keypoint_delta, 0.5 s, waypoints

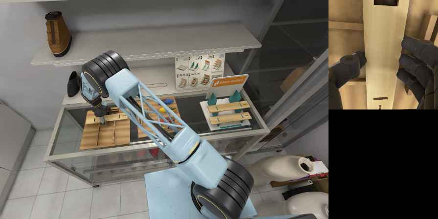R -430 936 622, -2 100 9, -17 -9 98, 52, tips 0 -39 176, 30 36 178, 0 36 178, -30 36 178. Base. Head -12 53. Camera 1870, 0 80 60, 100 0 0

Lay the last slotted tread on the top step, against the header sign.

R500468500498499515503501486t500526492i500486497m500485497r500485497
